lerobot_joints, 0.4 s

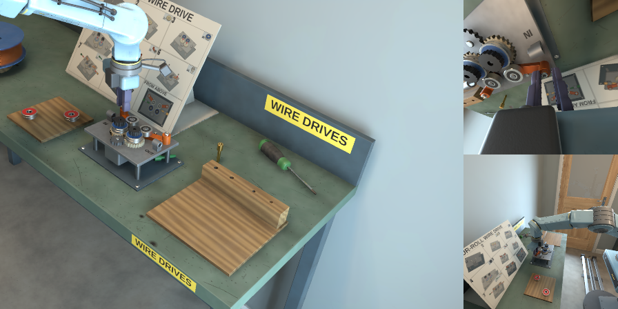R joints -37 64 -53 72 27 81 154, 677 132 89, -2 -1 -100, 25 97 -1, 17. Torso joints 520. Base. Camera -2 -619 707, 68 44 -59, 62 -77 14
{"j1.pos": -37.0, "j2.pos": 63.8, "j3.pos": -52.7, "j4.pos": 72.0, "j5.pos": 26.6, "j6.pos": 80.8, "j7.pos": 154.1, "grip.pos": 23, "t1.pos": 520.0, "forward.pos": 0.0, "left.pos": 0.0, "turn_left.pos": 0.0}

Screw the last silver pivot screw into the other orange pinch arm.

{"j1.pos": -32.3, "j2.pos": 60.7, "j3.pos": -42.4, "j4.pos": 70.5, "j5.pos": 18.2, "j6.pos": 76.0, "j7.pos": 122.2, "grip.pos": 23, "t1.pos": 519.9, "forward.pos": 0.0, "left.pos": 0.0, "turn_left.pos": 0.0}
